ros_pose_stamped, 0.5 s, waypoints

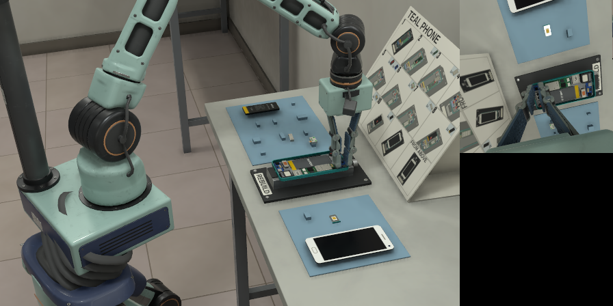R 470 -212 64, 1 0 -100, -91 41 -1, 11. Base. Camera -418 -1050 862, 48 69 -54, 80 -60 -5
pose: {position: {x: 0.4698, y: -0.2118, z: 0.0643}, orientation: {x: -0.543, y: 0.840, z: -0.001, w: 0.007}}
gripper: {position: 0.0113}
base: {forward: 0.0000, left: 0.0000, turn_left: 0.000}

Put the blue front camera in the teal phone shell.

pose: {position: {x: 0.4710, y: -0.2102, z: 0.0603}, orientation: {x: -0.545, y: 0.838, z: -0.001, w: 0.006}}
gripper: {position: 0.0090}
base: {forward: 0.0004, left: -0.0002, turn_left: 0.000}
